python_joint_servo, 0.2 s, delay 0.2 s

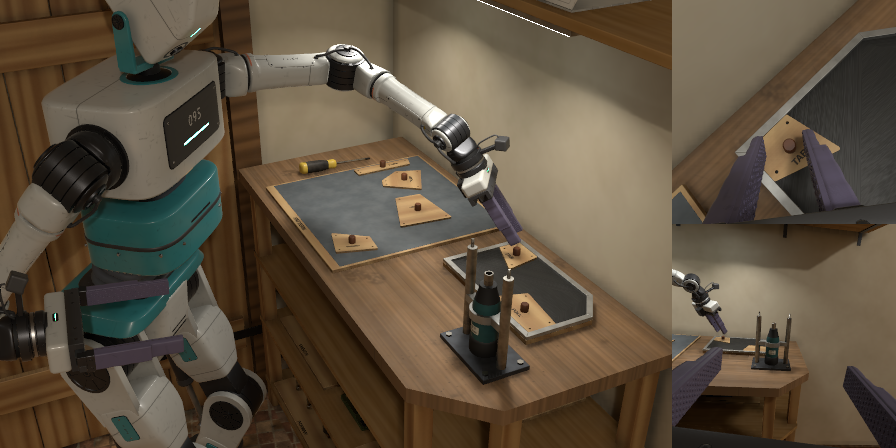R joints -39 10 73 129 -53 82 -60, 264 -365 248, 81 58 -7, 58 -81 -6, 128. L joints 85 42 -101 71 -112 48 43, 696 313 68, 55 2 -84, 4 -100 0, 39. Torso joints 362. Camera 802 -1203 925, -27 83 -49, 95 30 -3
right.servo_j([-0.684, 0.182, 1.267, 2.247, -0.918, 1.433, -1.045])
right.gripper.move(0.128)
left.servo_j([1.487, 0.728, -1.770, 1.244, -1.950, 0.844, 0.755])
left.gripper.move(0.039)
torso.move(0.362)

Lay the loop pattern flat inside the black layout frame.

right.servo_j([-0.683, 0.177, 1.260, 2.242, -0.923, 1.436, -1.054])
left.servo_j([1.574, 0.932, -1.805, 1.574, -2.117, 1.048, 1.162])
torso.move(0.365)
